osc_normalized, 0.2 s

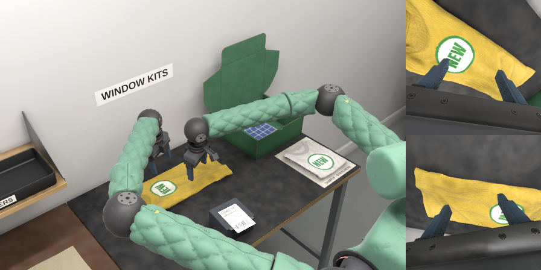R 826 56 117, 14 -9 -99, -35 93 -14, 85. L 943 140 118, -1 -14 -99, 37 -92 13, 86. Base. Camera -201 833 1223, 63 -50 -59, -63 -78 -2

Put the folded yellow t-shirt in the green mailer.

[0.036, 0.099, -0.066, 0.068, 0.031, -0.175, -0.61, 0.068, -0.101, -0.065, 0.067, 0.025, -0.201, -0.62, 0.000, 0.000, 0.000]
